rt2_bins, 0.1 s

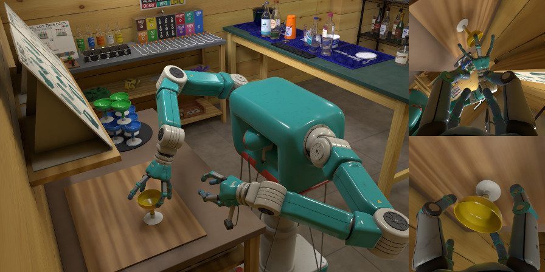R 564 37 101, 46 9 -88, -19 98 0, 87, tips 0 -54 124, 76 0 121, 0 46 123, -77 0 121. L 440 214 211, 39 -88 -28, 91 41 -2, 36, tips 0 24 123, 25 0 123, 0 -25 123, -25 0 123. Base. Camera 802 993 871, -37 -79 -49, -89 45 -5

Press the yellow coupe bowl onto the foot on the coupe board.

0 128 125 133 128 128 128 45 128 129 128 130 128 127 128 128 128 126 128 127 128 128 128 128 128 128 182 128 128 128 128 128 128 128 128 128 128 128 128 128 128 128
